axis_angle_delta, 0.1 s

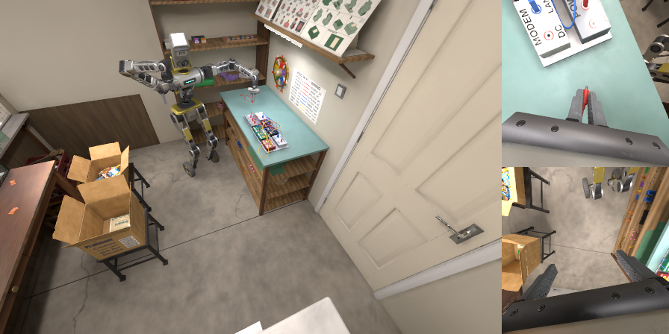R 370 -283 1219, 0 0 -100, 0 100 0, 110. L 350 510 905, 18 -31 -93, -87 -50 0, 11. Base. Camera 1604 -788 1882, -47 49 -73, 70 71 2

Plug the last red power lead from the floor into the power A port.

right position: 0.0 0.0 0.0
left position: 1.3 -2.1 4.8; rotation: 0.68 0.35 -0.64 11.5; gripper: 0.0
base: 0.0 0.0 0.0
